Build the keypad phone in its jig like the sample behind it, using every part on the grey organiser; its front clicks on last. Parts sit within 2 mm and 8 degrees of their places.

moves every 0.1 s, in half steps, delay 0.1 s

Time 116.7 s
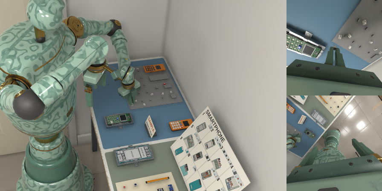C544 R475742500500600500469500405110e431703445 L506853595519598500589483543007e482782665

L447502445508552500500
L465506463504534499500
L480510481502518500500
L490508491500508500500
L497506495500504500500
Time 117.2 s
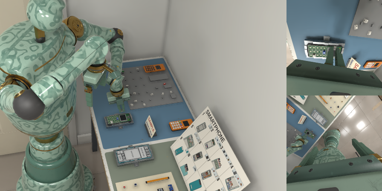C544 R475742500500600500469500405110e431703445 L499855588519598499596481520007e484788659

hold
L498500500
hold
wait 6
L495500497
L490500491
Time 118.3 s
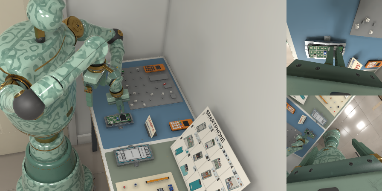C544 R475742500500600500469500405110e431703445 L498856587519598499596481519007e484789659

L479500485
L472502479500498500500
L472506479
L475508482
L482506488
